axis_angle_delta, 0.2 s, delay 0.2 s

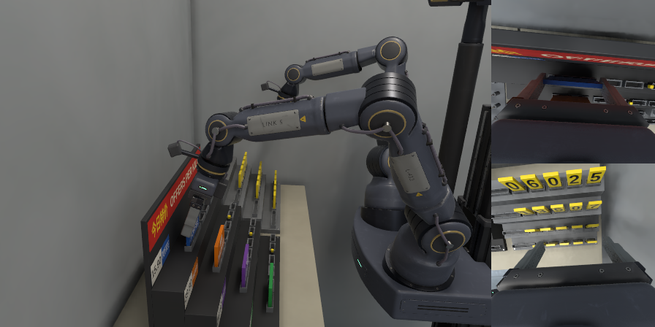R 433 -401 254, 34 0 -94, 0 -100 0, 110. L 597 224 210, 34 0 -94, 0 -100 0, 99. Base. Camera 421 1008 620, 7 -94 -33, -100 -8 2

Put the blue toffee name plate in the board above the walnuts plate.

right position: 0.7 -2.8 -3.7; rotation: 0.18 0.95 0.26 0.2; gripper: 6.2
left position: -0.5 0.0 1.3; gripper: 11.0
base: 0.0 0.0 0.0
